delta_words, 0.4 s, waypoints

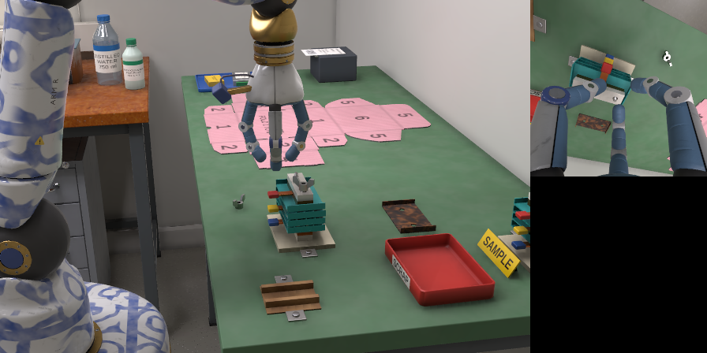R 10 386 1009, 0 100 0, 1 0 100, 36, tips 0 -26 146, 23 13 147, -22 13 147. Base. Camera 1362, -1 38 92, 100 2 0

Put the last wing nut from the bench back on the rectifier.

R left 45 down 44 away 54 cw 39 open 1t500500501i500500499m500500500 B501500500
